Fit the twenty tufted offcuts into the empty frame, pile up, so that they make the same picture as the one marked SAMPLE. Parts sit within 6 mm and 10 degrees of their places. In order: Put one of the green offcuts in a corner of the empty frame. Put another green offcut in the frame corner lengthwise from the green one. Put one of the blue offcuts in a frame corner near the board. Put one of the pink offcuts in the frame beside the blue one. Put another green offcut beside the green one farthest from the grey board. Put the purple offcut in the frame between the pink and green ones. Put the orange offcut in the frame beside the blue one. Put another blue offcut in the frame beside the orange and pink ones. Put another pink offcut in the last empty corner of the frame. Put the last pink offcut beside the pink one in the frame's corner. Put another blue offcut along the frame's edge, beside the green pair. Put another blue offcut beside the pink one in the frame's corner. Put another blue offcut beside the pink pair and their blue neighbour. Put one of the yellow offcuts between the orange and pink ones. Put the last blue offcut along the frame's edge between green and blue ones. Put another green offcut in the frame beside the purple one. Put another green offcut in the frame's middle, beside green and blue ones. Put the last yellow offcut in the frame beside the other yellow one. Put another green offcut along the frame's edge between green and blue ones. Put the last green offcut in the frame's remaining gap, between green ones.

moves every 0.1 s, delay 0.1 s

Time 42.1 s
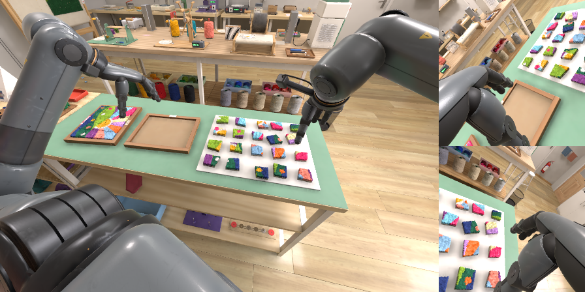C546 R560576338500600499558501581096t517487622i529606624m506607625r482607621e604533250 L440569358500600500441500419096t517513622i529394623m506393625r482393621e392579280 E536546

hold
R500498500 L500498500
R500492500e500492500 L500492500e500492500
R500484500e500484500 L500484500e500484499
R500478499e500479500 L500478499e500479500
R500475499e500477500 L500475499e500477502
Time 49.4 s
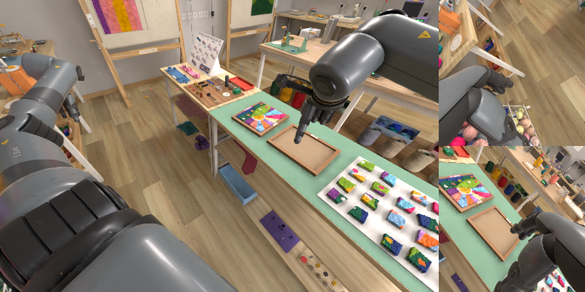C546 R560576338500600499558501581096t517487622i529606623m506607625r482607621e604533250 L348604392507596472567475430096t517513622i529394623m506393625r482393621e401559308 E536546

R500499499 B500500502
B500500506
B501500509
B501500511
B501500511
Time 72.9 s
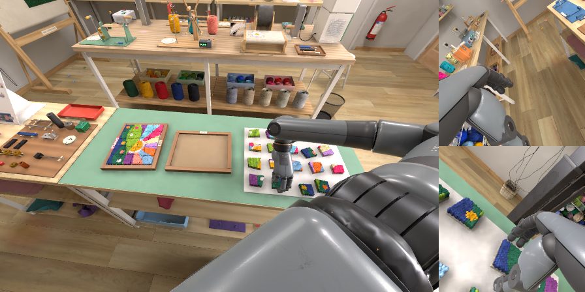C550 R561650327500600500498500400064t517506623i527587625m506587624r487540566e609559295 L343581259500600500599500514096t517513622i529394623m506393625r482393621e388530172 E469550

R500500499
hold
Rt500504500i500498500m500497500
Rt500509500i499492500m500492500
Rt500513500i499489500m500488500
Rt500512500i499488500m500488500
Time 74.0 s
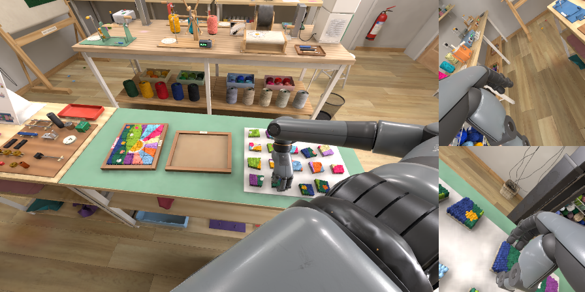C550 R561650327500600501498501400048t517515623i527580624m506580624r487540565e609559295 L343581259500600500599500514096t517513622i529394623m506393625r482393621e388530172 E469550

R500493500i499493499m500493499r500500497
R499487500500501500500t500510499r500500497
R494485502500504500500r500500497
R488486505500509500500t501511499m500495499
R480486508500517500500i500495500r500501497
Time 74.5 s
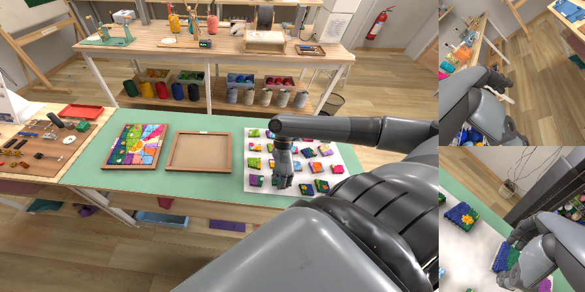C550 R560646327500600501495501400047t517515624i526578624m506578624r487540560e609556295 L343581259500600500599500514096t517513622i529394623m506393625r482393621e388530172 E469550

R471488511500523501500
R464493514500529501500
R458497517500533501500r500501499
R456499517500535501500
R456500517500536501500
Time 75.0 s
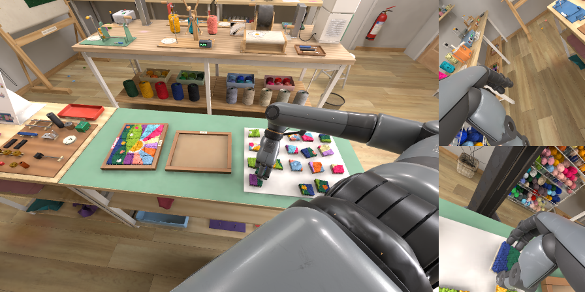C550 R543641334501600501451501413047t517515624i526579625m506579624r487541557e608562297 L343581259500600500599500514096t517513622i529394623m506393625r482393621e388530172 E469550

R456500517501535501500e495511504
R456500517501535501500
R456500518501536501500
R457501517501535501500
R461502515501531501500
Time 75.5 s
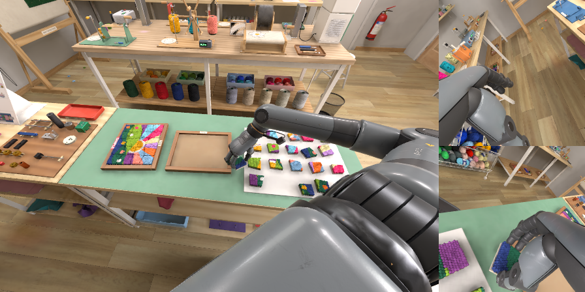C550 R519641343501600500407501464047t517515624i526578625m506579624r487542557e604569300 L343581259500600500599500514096t517513622i529394623m506393625r482393621e388530172 E469550

R467504512501526501500
R476505509501519502500
R484505505501512502500
R492503502501506501500
R498501501501502500500
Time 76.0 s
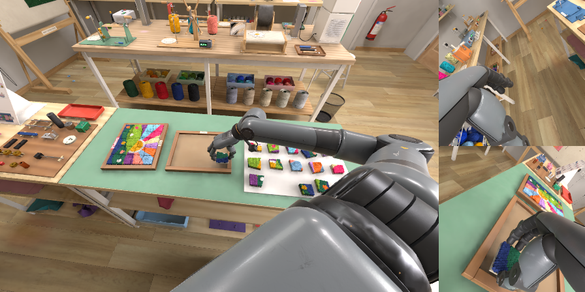C550 R503643349500600500400500507047t517515624i526579625m506579624r487542557e600577302 L343581259500600500599500514096t517513622i529394623m506393625r482393621e388530172 E469550

hold
hold
hold
hold
R499501496
R498503494
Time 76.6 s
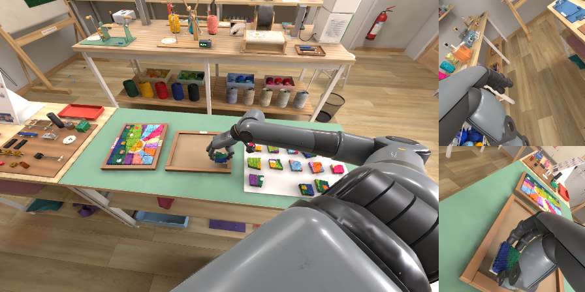C550 R502643350500600501400500508047t517515624i526579625m506579624r487542557e600578302 L343581259500600500599500514096t517513622i529394623m506393625r482393621e388530172 E469550

R499505495499500500500
R500505499
R500507501
R500509500
R501507498
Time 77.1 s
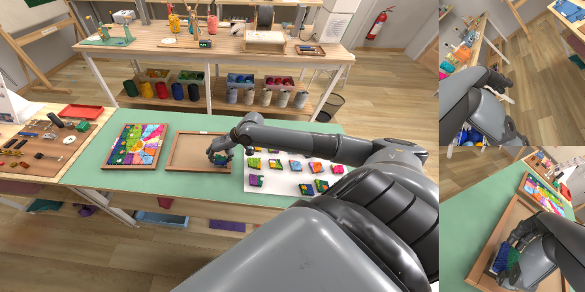C550 R502646348500600500400500508047t517515624i526579625m506579624r487542557e599579302 L343581259500600500599500514096t517513622i529394623m506393625r482393621e388530172 E469550

R503504496
R503502497
R501502499
hold
hold
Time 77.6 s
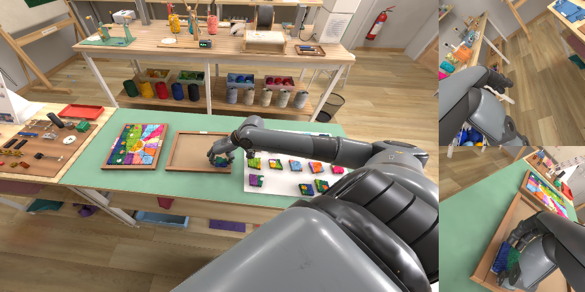C550 R502649347500600500400500508047t517515624i526579625m506579624r487542557e599580301 L343581259500600500599500514096t517513622i529394623m506393625r482393621e388530172 E469550

hold
Rt502511498r500501499
Rt502508499i500496499m500496499
Rt500503500i500499500m500499500r500501500
Rt499500500i500501500m500501500r500499501
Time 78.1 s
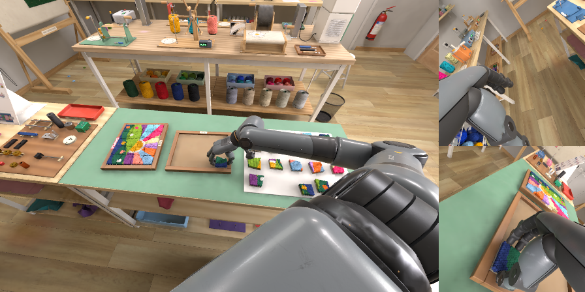C550 R502649347500600500400500508047t518515624i526579625m506578624r486543556e599580301 L343581259500600500599500514096t517513622i529394623m506393625r482393621e388530172 E469550

Rt499499500i500501500m500502500
Rt500498500i500502500m500502500
Rt500498500i500503500m500502500
Rt500496500i500504500m500503500
Ri500502500r500499504
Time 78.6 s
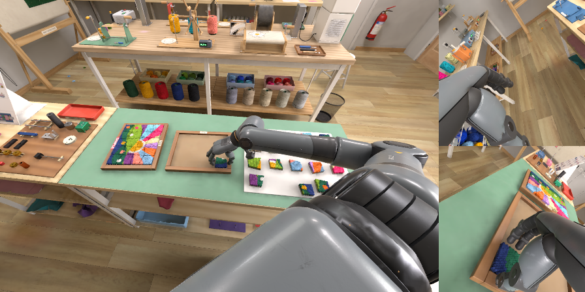C550 R502649347500600500400500508052t517512624i527582625m506581624r487542557e599580301 L343581259500600500599500514096t517513622i529394623m506393625r482393621e388530172 E469550

Rt500498500i500501500r500499505
Rr500499506
Rr500500506
hold
R500499500r500500503
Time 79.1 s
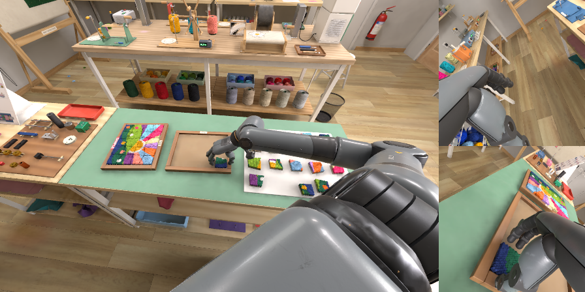C550 R502649347500600500400500508057t517510624i527583625m506583624r487540565e599580301 L343581259500600500599500514096t517513622i529394623m506393625r482393621e388530172 E469550

hold
R500498500
R500494500
R501490499
R508488497
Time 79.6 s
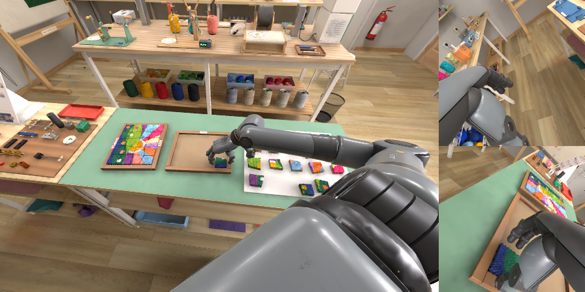C550 R503647347500600500400500508057t517510624i527583625m506583624r487540567e600579301 L343581259500600500599500514096t517513622i529394623m506393625r482393621e388530172 E469550

R516487496
R527487493
R537488491
R546493488
R551498486e521470467
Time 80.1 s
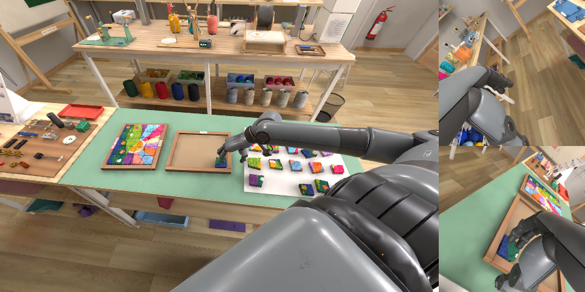C550 R517640343500600500400500509057t517510624i527583625m506583624r487540567e608566296 L343581259500600500599500514096t517513622i529394623m506393625r482393621e388530172 E469550

R554501485e519486458
R557501486e517500450
R559501486e513508446
R559500486e506523442
R559500487500501499500e497537440
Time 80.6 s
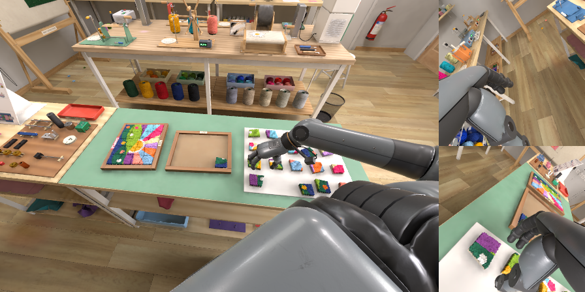C550 R547640336500600500400500509057t517510624i527583625m506583624r487540567e618560271 L343581259500600500599500514096t517513622i529394623m506393625r482393621e388531172 E469550

R559501486e488544445
R559503485e484539455
R558504485e482532467
R558506485e487519478
R557507486499501500500e489515485
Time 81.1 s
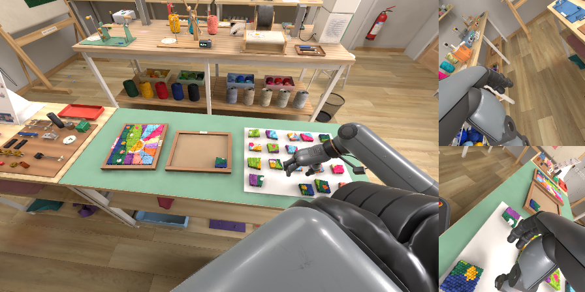C550 R580640328500600501400500509057t517510624i527583625m506583624r487540567e612579244 L343581259500600500599500514096t517513622i529394623m506393625r482393621e388531172 E469550

R551508487e491513491
R542508489
R531507492
R521506494
R511504497
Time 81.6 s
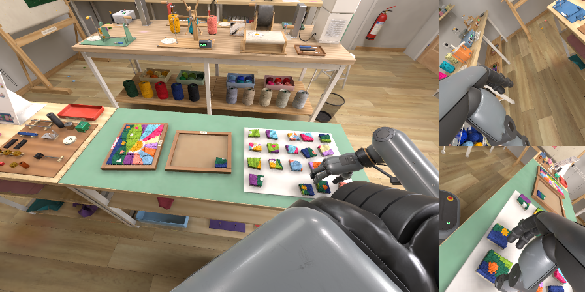C550 R603643322499600501401499510057t517510624i527583625m506583624r487540567e609583239 L343581259500600500599500514096t517513622i529394623m506393625r482393621e388530172 E469550

hold
hold
hold
R499508499499501500500t500502500i500499500m500499500
R498516499t500506500i500497500m500497500r500500499
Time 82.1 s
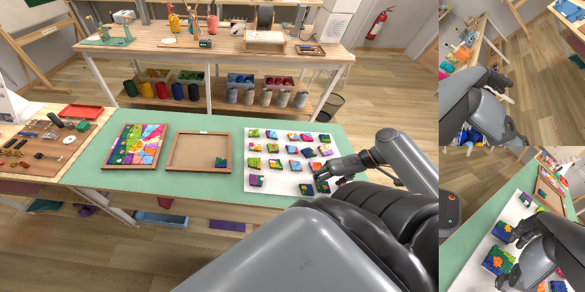C550 R605644321500600500401500510057t517510624i527583625m506583624r487540567e609583239 L343581259500600500599500514096t517513622i529394623m506393625r482393621e388530172 E469550

R498516499499501499500t500502500i500499500m500499500r500499500
R499512500t500505500i500497500m500497500r500500499
Rt500499500i500499500m500500501r500500501
Ri500499500m500500501
R500500500i500501500m500501500
